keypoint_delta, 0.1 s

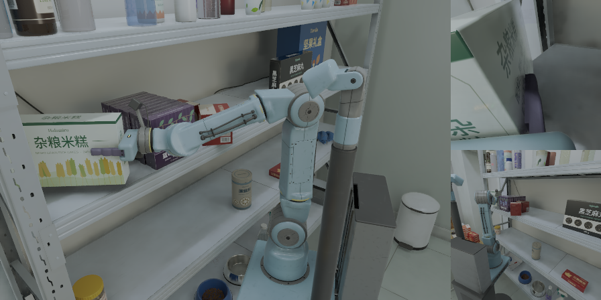R -310 328 749, -100 -3 -7, -7 1 100, 58. Base. Camera 869, -1 43 90, 100 2 0

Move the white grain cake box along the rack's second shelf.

R510487494500500506501500495 B500500500
